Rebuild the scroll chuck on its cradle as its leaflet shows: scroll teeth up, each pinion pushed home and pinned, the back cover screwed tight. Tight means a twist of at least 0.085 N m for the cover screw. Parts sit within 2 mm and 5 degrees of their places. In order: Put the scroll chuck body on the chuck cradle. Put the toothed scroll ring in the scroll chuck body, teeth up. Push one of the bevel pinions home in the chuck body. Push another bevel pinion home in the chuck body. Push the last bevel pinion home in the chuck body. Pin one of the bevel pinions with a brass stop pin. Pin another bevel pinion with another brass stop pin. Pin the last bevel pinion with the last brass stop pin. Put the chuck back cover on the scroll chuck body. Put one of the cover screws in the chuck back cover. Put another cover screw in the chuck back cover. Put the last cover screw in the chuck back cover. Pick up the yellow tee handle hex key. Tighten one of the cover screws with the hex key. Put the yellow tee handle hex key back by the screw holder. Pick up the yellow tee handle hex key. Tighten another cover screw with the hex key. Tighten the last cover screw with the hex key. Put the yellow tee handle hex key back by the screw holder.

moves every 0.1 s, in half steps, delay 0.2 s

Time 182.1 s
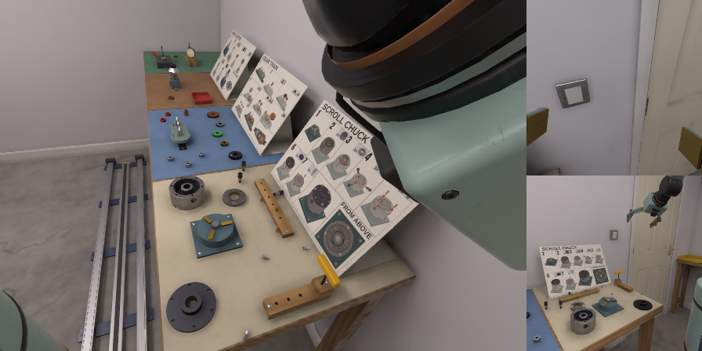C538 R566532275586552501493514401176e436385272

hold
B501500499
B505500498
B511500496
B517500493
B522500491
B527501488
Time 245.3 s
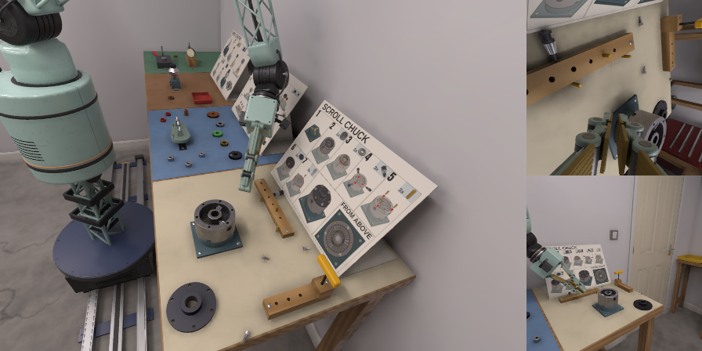C538 R497619387483568429488427433011e459455455

R517502508502534478500
R515502507503534480503
R513500506503534480500
R513500506503534480500
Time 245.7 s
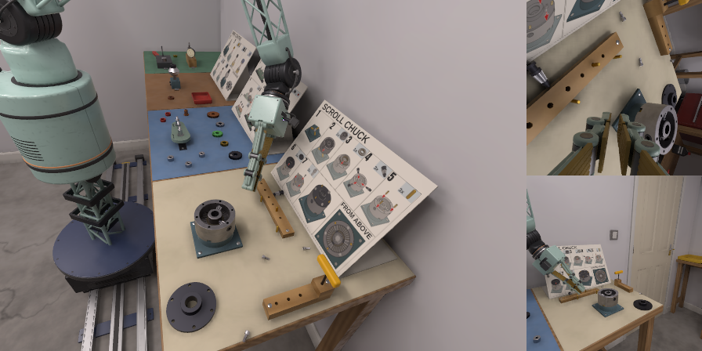C538 R501619389477572435461432438015e460456453

R515500507502534478500
R516500505502534478504
R515500507502534478500
R513500506503534480500
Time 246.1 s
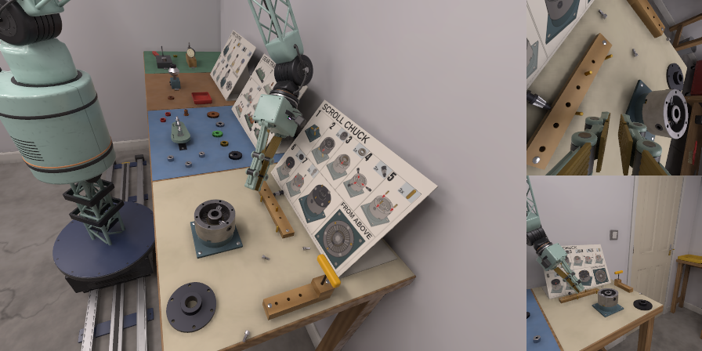C538 R504619390473577442437440450018e460457451

R513500506503534480500
R515502507503534480504
R515502507503534480500
R513500506502536481500
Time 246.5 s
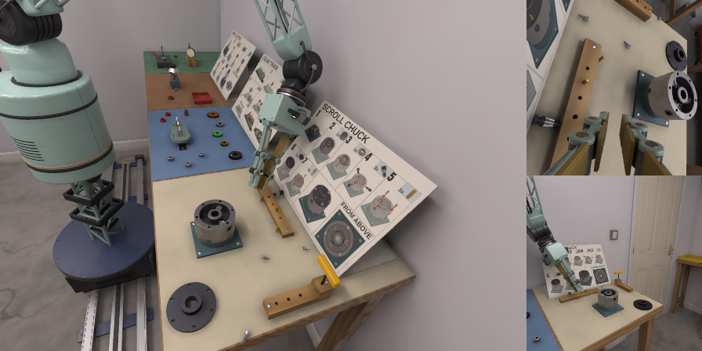C538 R507619391471581450419451468022e459457448

R513500506502536481500
R513500506503536480504
R513500506505534481500
R513500506505534481500
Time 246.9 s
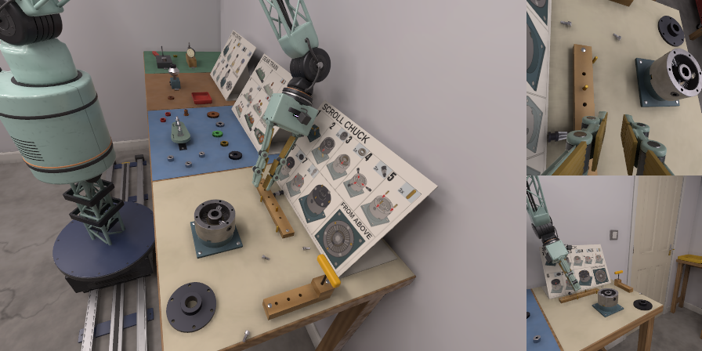C538 R510619393470586458408463490026e459457445

R515502507505536481500
R512500507504536483503
R512500504504536483500
R512500504505536481500
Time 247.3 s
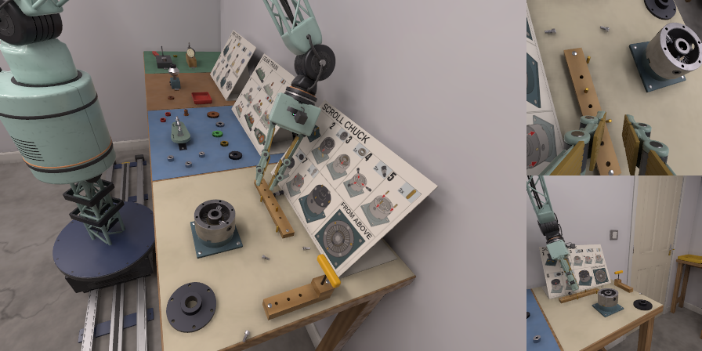C538 R512619394473590467404476514030e457457441

R512500504505536481500
R512498507507536482500
R514500508505536484500
R513500506507536482503
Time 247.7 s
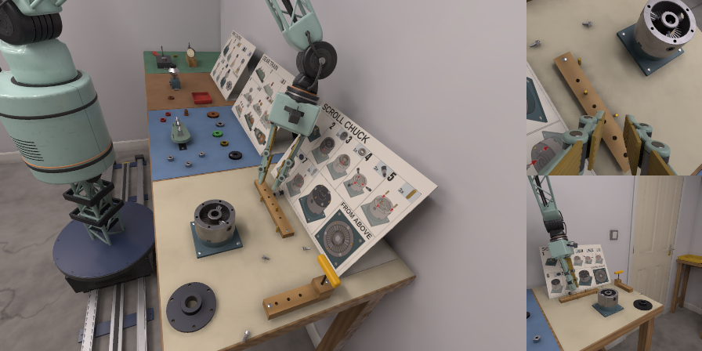C538 R515619395476594475409487538030e456455438

R512502504507538482500
R512502504508536483500
R512502507507536485500
R512500507508536483500
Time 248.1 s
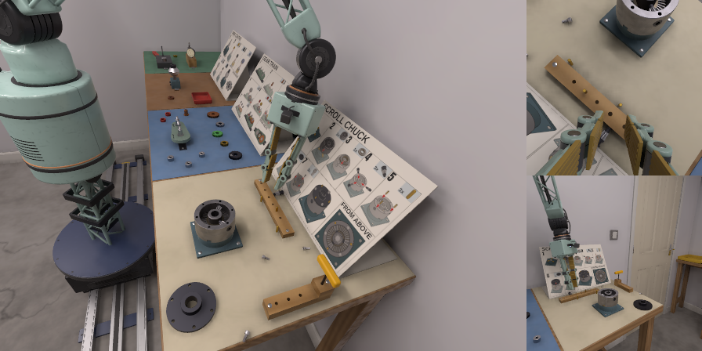C538 R518619396482597484421496561033e453453434

R509500508508538483500
R509500505508536483500
R512502507510536485500
R511502506510534485500
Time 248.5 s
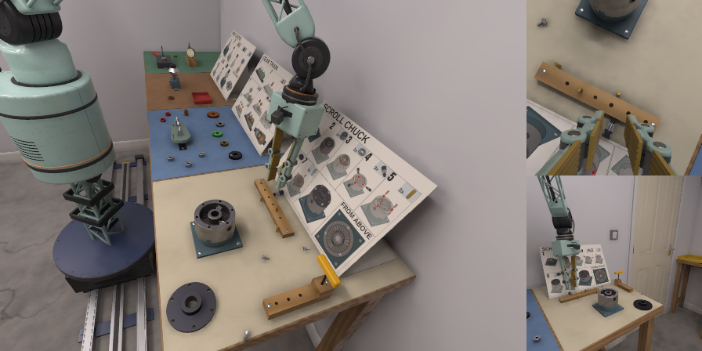C538 R520619398490599492440500580033e451451431

R509506505509530489500
R506512505508524491500
R505512504505514494500
R502510501504508495500
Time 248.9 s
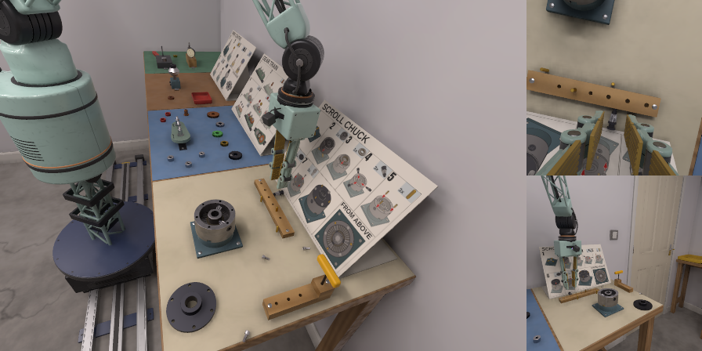C538 R522620399498600498460500592033e449449428

hold
R500504500
hold
hold
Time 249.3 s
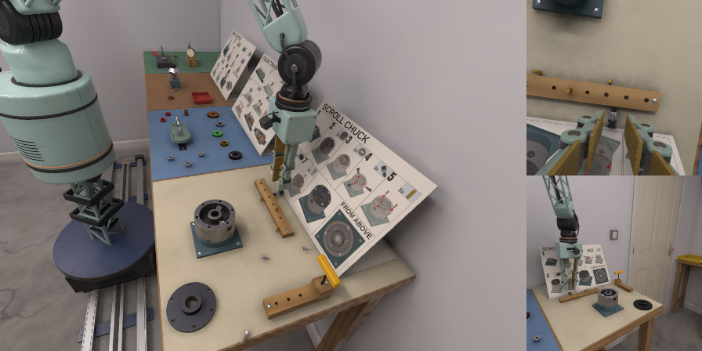C538 R523622399500600500465500594033e448450427

R500512500
R501524498
R503540497
R503544497
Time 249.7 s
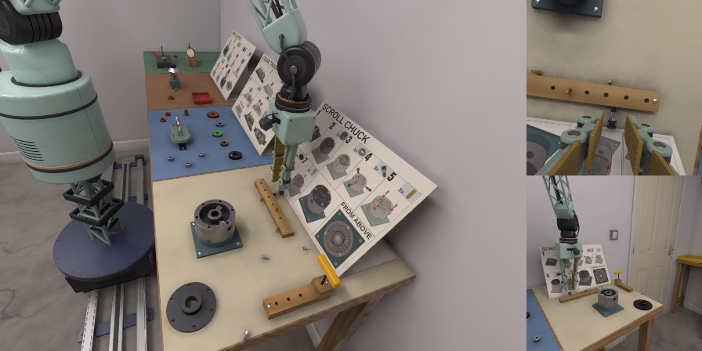C538 R523623399500600501465500594033e449450426

R501536498
R500524500
hold
hold
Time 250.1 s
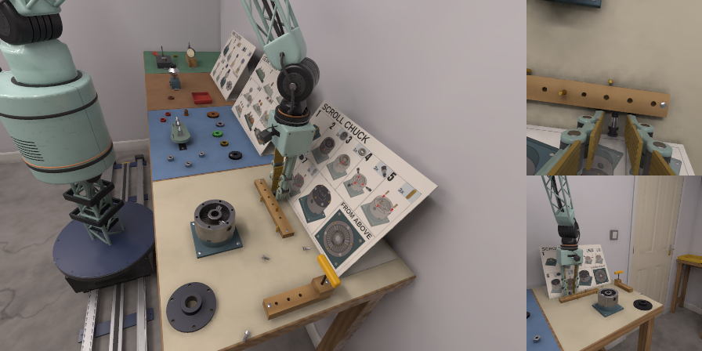C538 R523632399500600501465499594033e452456425

hold
hold
R500500500500500500467
hold
hold
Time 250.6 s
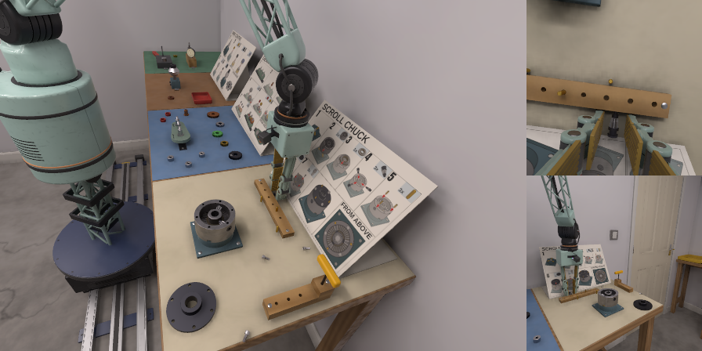C538 R523632399500600501465500594033e452456425

hold
hold
hold
hold
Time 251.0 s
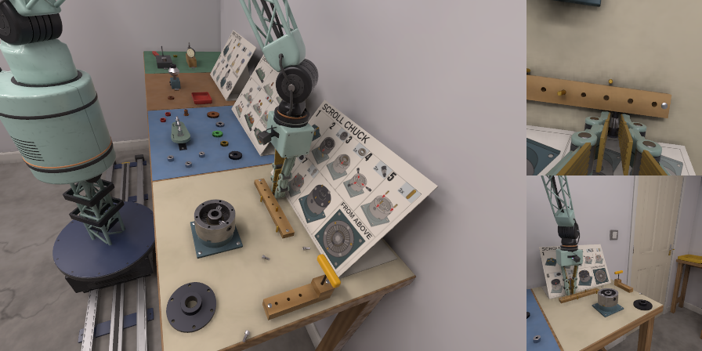C538 R523632399500600501465500594015e452456425

hold
R500492500
R500484500
R498470499
R497464500500502500500
R490462500500508500500
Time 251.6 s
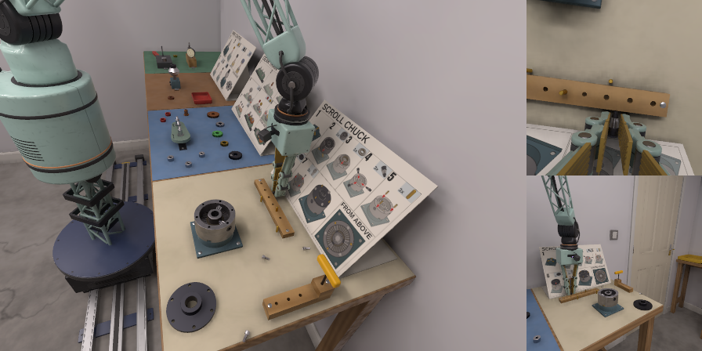C538 R523630399500600501465500594015e452455425

R483468499499516502500
R471474497499524502500
R461480497502532501500
R454488497502538501500
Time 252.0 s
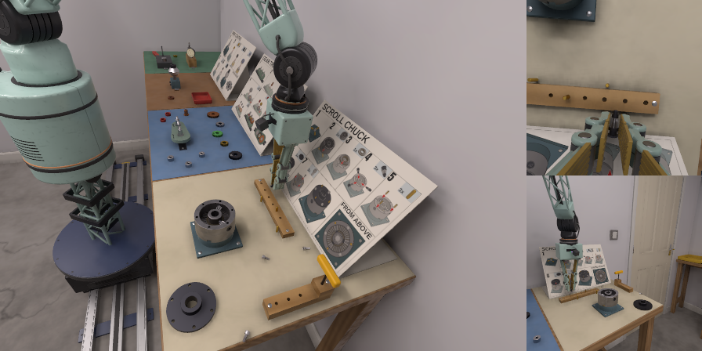C538 R520623399501600500472500596015e448449426

R454490497502540501500
R454496497500540503500
R454498497500540503500
R453498495500540503500
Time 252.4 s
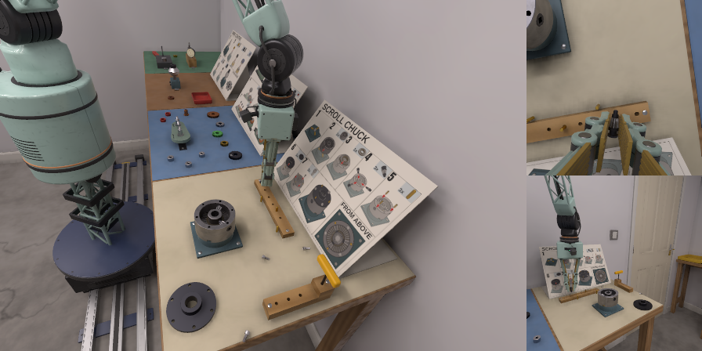C538 R511620398501600500499500600015e443443425

R453500495502540501500
R453506495502540501500
R454512497502540501500
R454522497500540503500
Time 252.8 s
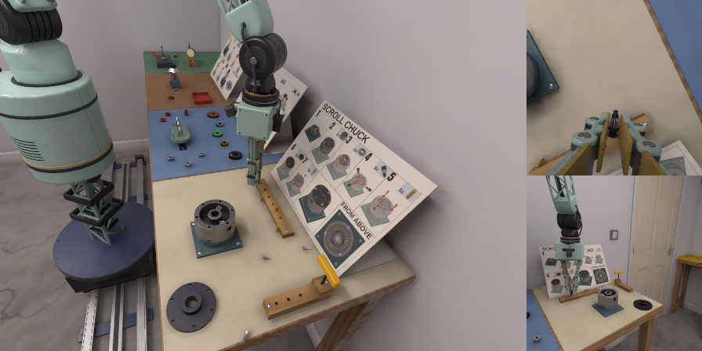C538 R501620398501600500528499596015e439439424

R456530498499538502500
R458538497499534502500
R467536497499526502500
R480530497502518501500
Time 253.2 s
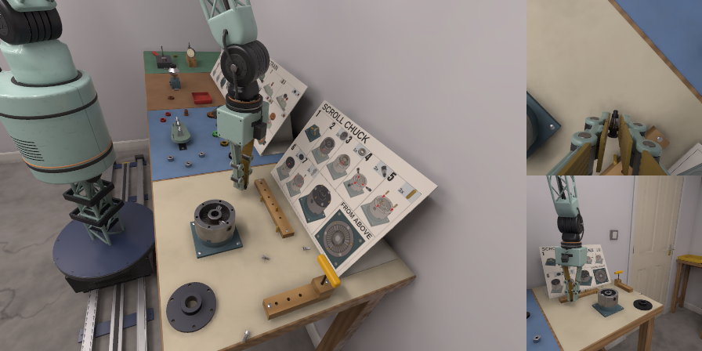C538 R492625397501600500554499584015e437438422

R488524498502510501500
R494516501
R499510502
hold
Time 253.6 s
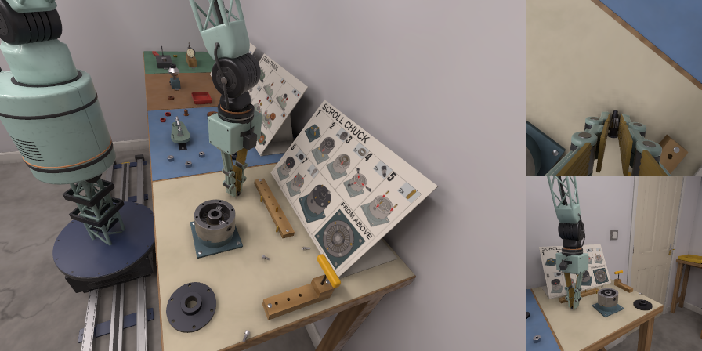C538 R488631397501600501563499578015e438441419

hold
hold
R500500500500500500515
hold
hold
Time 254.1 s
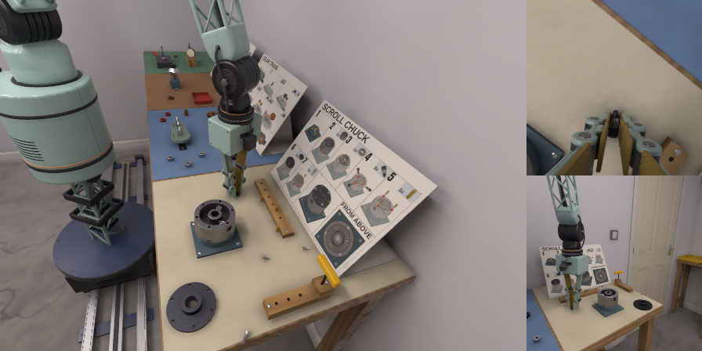C538 R488632397501600501563499578015e439442419

hold
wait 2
R501500498
R507500495
R514502488
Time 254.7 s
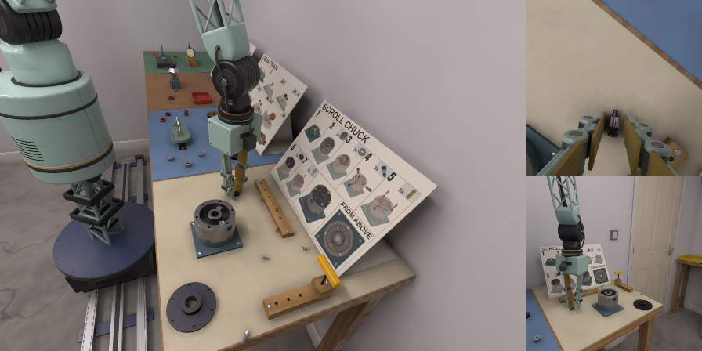C538 R488632397501600501563499578030e439442419

R521502483499500502500
R522502482
R518500487
R512500492
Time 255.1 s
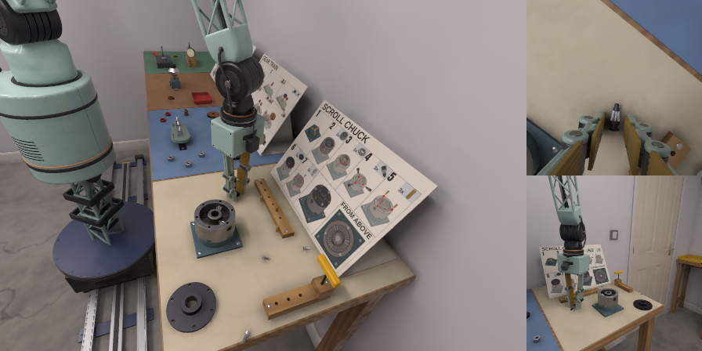C538 R491632395500600500563500578030e440444418

hold
hold
hold
R499500502
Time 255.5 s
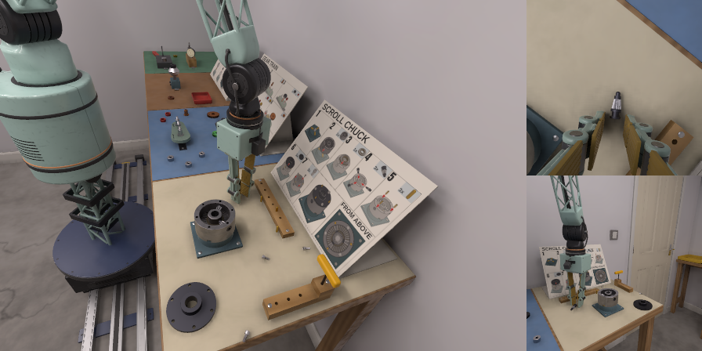C538 R493632393500600500563500578030e441445417

R497500503
R499500502500500500470
hold
hold
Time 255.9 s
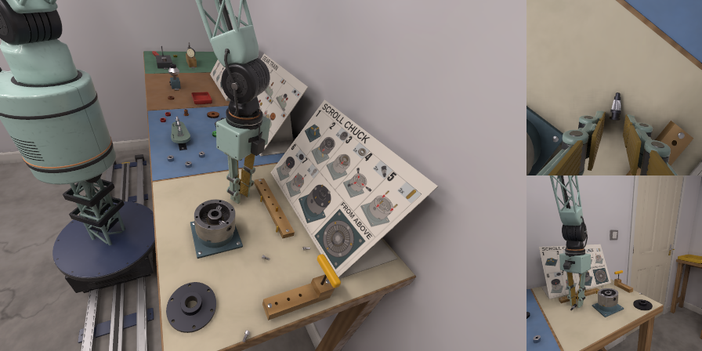C538 R493632393500600500563500578030e441445418

hold
hold
hold
hold
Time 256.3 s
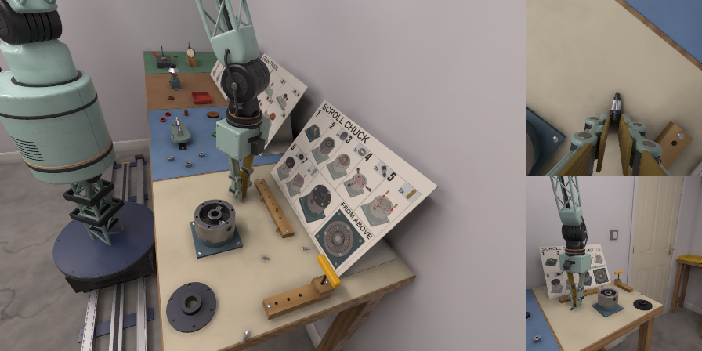C538 R493632393500600500563500578014e441445418

hold
R498494499
R498482499
R497460497500502500500
R495440493500506500500
R490418490502512501500
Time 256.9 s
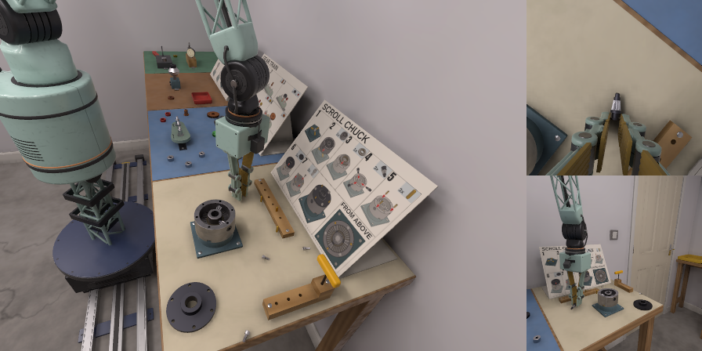C538 R493630393500600500563500578014e440444418

R487408484502516501500
R482412481503520503500
R480430477503526503500
R480458471504532501500
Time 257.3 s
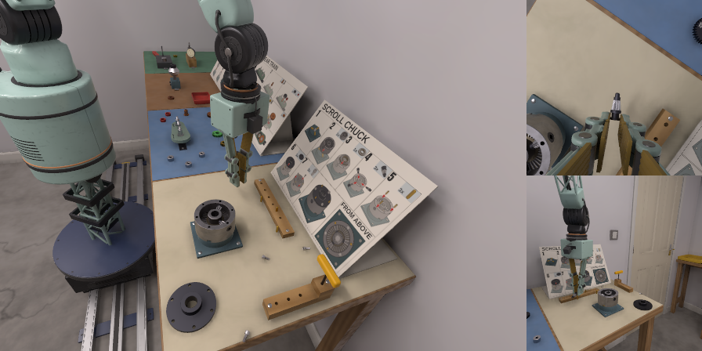C538 R491613390501600500570499572014e431433420

R477478468504536501500
R475492467503538500500
R474498469502540501500
R473502470502540501500
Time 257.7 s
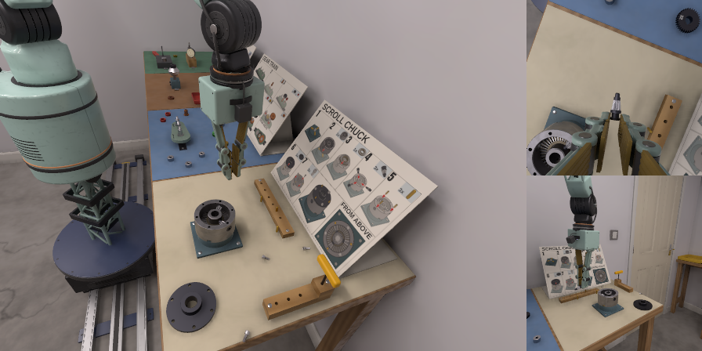C538 R486605385501600503585497553014e423426418

R474502469502540501500
R474500469503540500500
R474500469503540500500
R474500469503540500500
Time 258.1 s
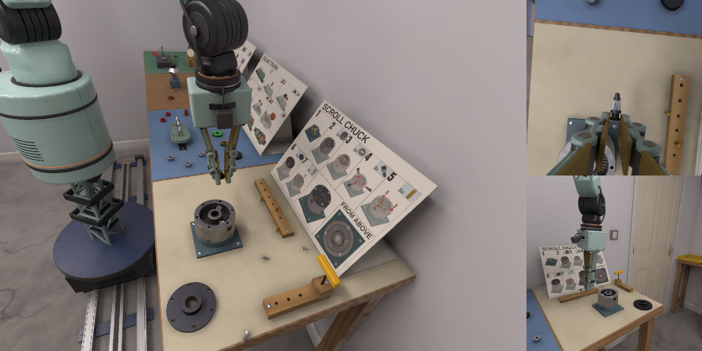C538 R481605378502600504596497527014e420426413

R475500470502540501500
R475498470502540501500
R475500470502540501500
R474500469503540500500
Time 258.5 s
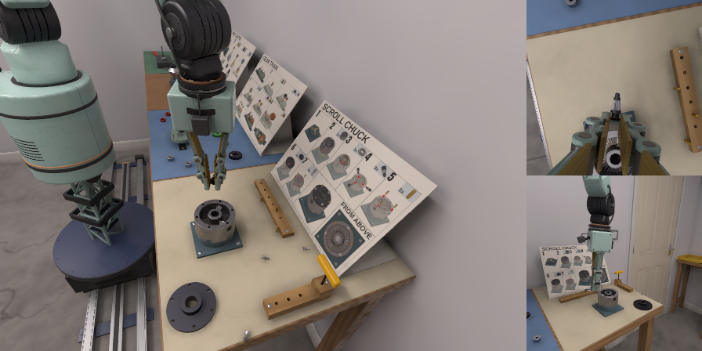C538 R475605372504600505600496498014e416425408

R473500470503540500500
R473498470503538500500
R473500470503540500500
R474500469502540501500
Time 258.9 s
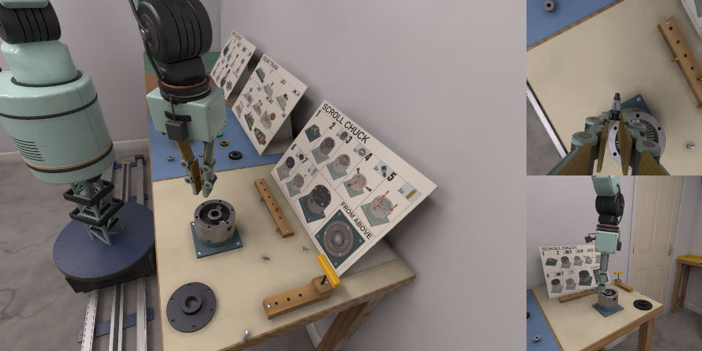C538 R470605366506600506595496469014e412425404

R474500469502540501500
R475498470503540500500
R474500469503540500500
R474500469503540500500
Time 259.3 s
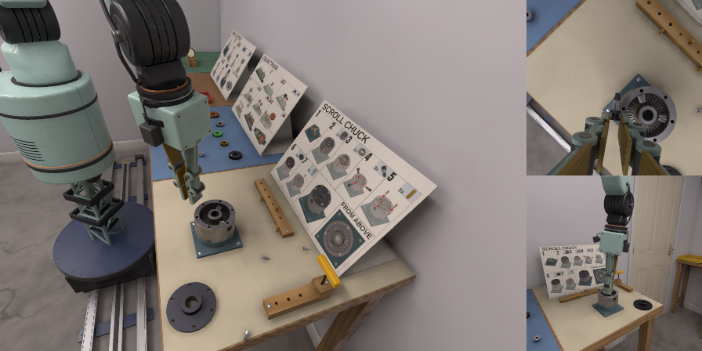C538 R464605360508600506582497443014e407424400

R475502470502540501500
R474506472502538501500
R474514472500538500500
R475530470501536498500
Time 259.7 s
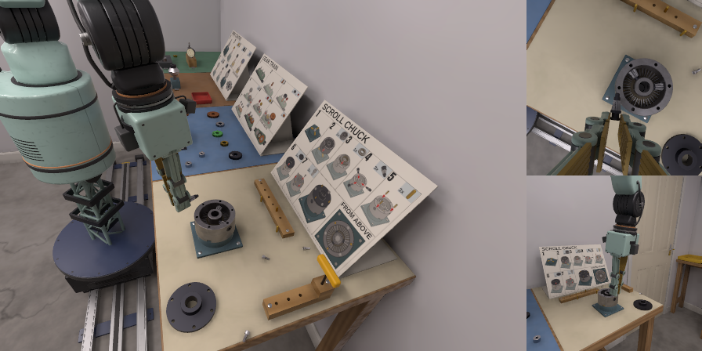C538 R459605354510599506562499422014e403424395

R478546473501532498500
R488552480502524501500
R497546488500518500500
R504528495
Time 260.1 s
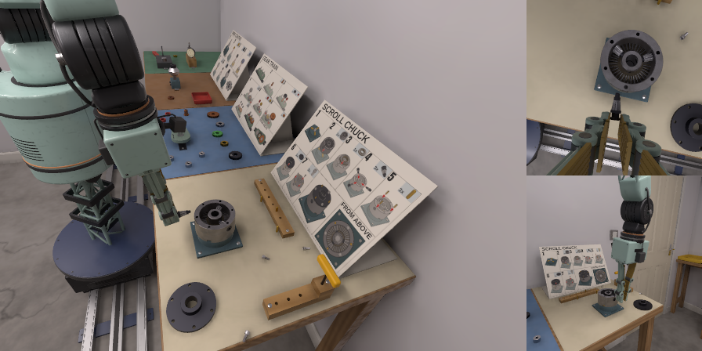C538 R454612348512599505541500409014e402427390

R506514499497504500500
R506502502
hold
hold
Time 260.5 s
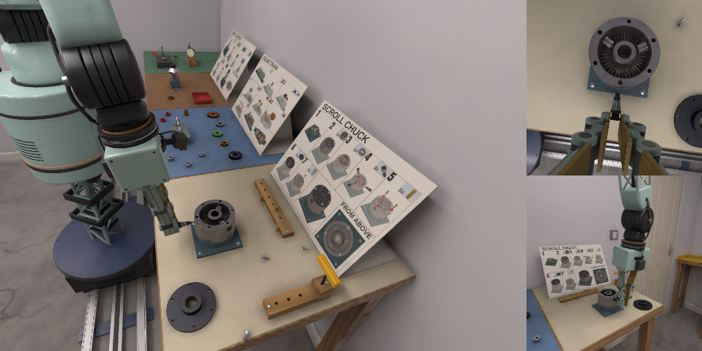C538 R455618347512599504535500406014e404431386

R500500500501500498500
hold
hold
R502500501
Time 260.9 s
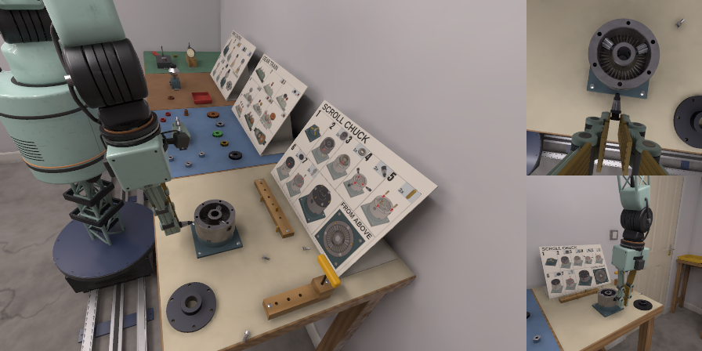C538 R455618347512599504535500406014e405431386

R506500502
R512500504500502500500
R515498507
R519498508
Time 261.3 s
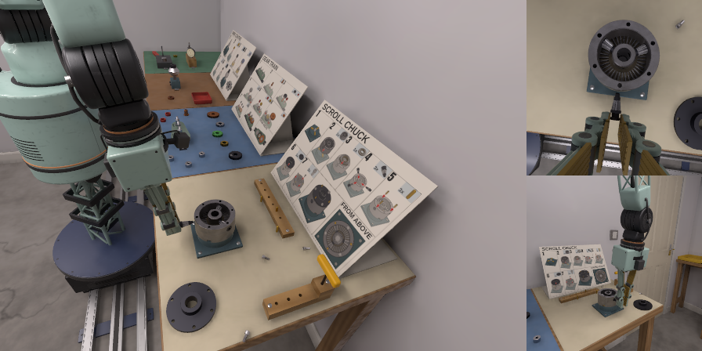C538 R456618347512599504535500406014e405431386

R521498509500502500500
R521500509
R519500508
R515500507
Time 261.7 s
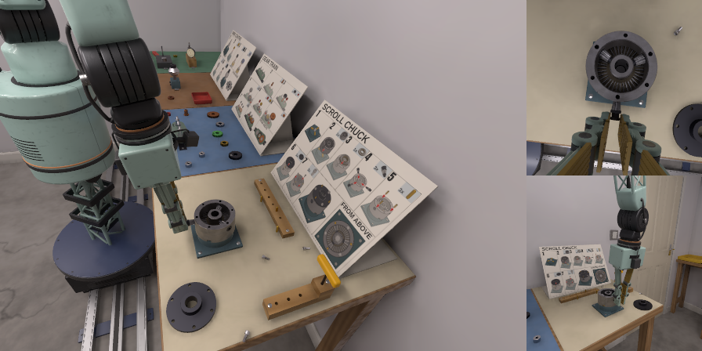C538 R460617349511599504534500406014e407432388

R512500504
hold
R504498501
hold
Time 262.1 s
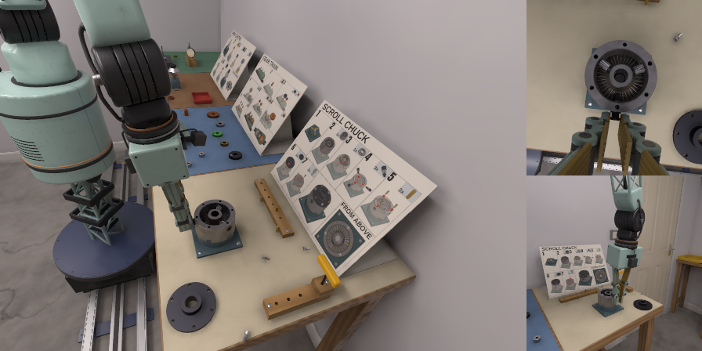C538 R462617350511599504534500406014e409432389

hold
R502500501500500500510
R500498500500500500508
hold
hold
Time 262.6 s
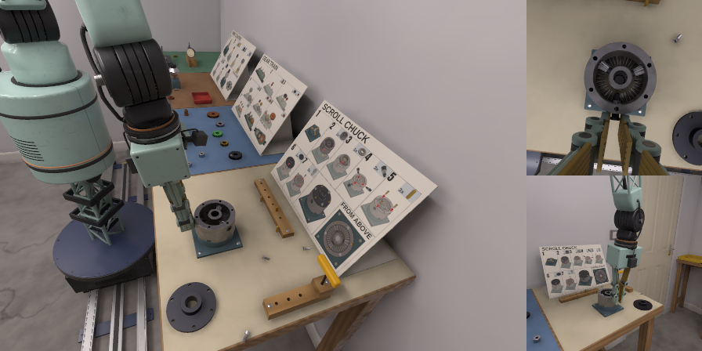C538 R463618350511599504534500406015e409432389

R498500499
R493500497
R488498496
R485498496
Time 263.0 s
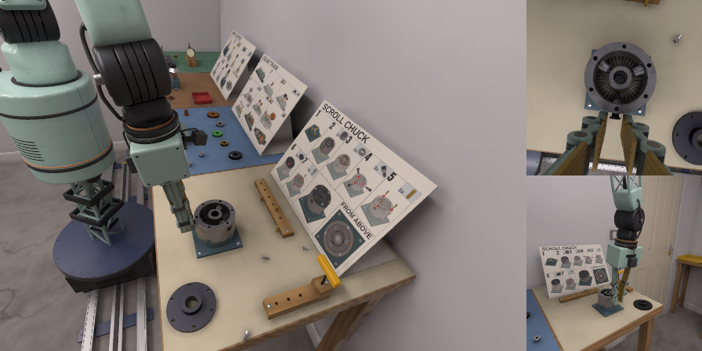C538 R463617350512599504534500406022e409432389

R490498497
R494500498
hold
hold
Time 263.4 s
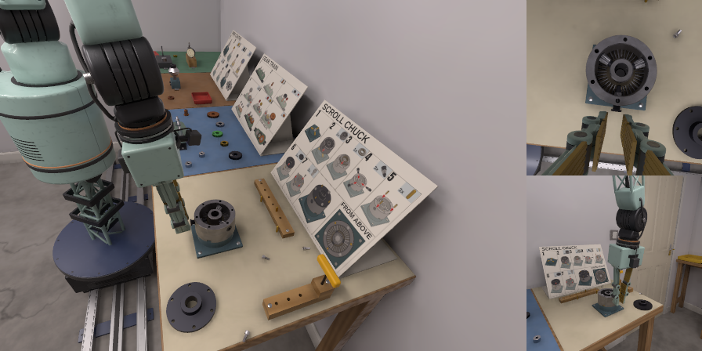C538 R460617349512599504534500406022e407432389

R500500500500500500478
hold
hold
hold
hold
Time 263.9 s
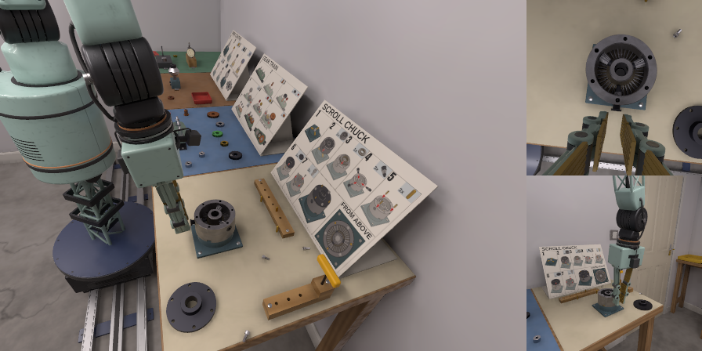C538 R460617349512599504534500406016e407432388

hold
R502500501
R504500501
R507500503
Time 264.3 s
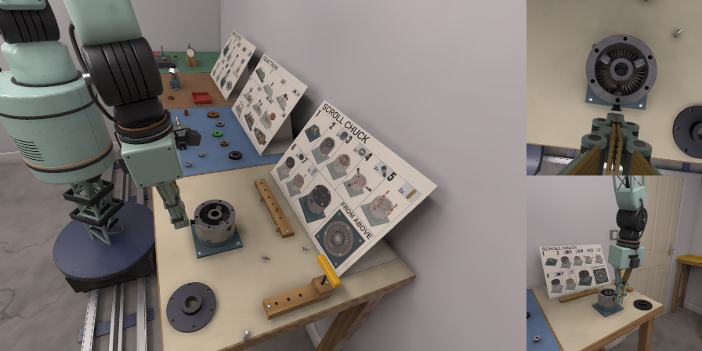C538 R460617349512599504534500406000e407432388

R512500504
R513498506
R512500504
R509500502
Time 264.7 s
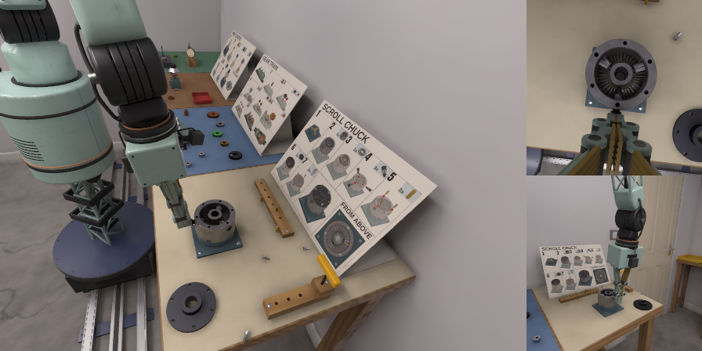C538 R462617350512599504534500406000e408432389

R506500502
hold
hold
hold
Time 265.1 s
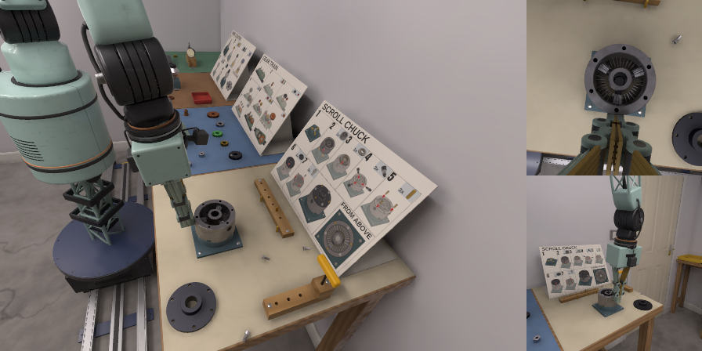C538 R463617350511599504534500406000e409432390

R497496497
R493492497
R493482499503500497500
R503474505502502494500
R527466517502506488500
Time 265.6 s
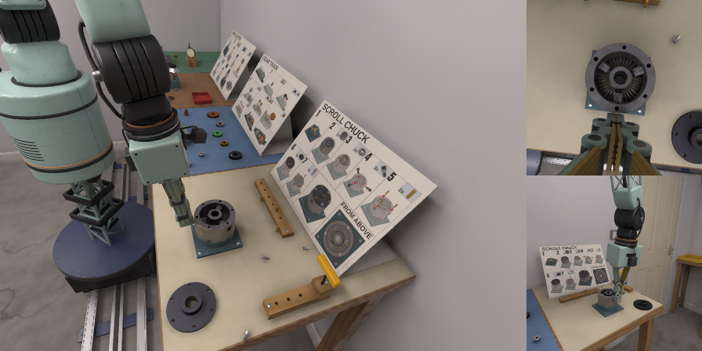C538 R463616350512599504534500406000e409431390

R552466528503508484510
R565472537506508479509
R571478539507510475500
R570486538507510475515
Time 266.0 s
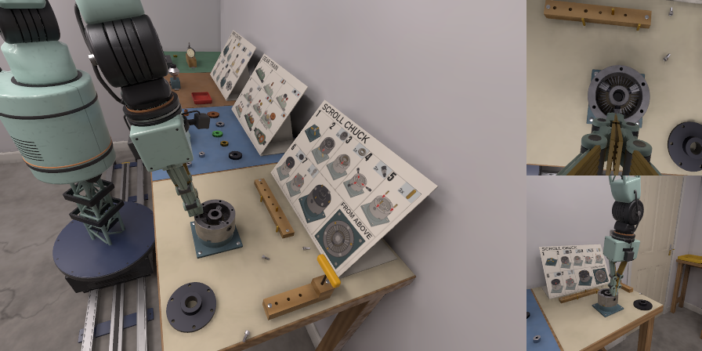C538 R469609354520598504530498405000e406427393

R562494534506508477500
R556498529506508477500
R553500527506508477513
R554502528506508477500
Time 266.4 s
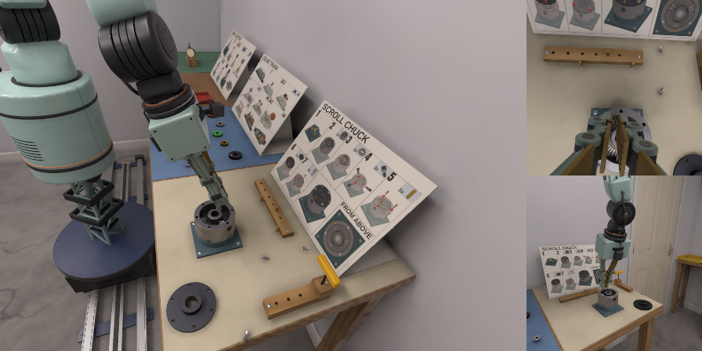C538 R483607361535594506523497403013e408426397

R554506528506508477500
R554506528506508477500
R556508529506508477503
R565518534506508477500
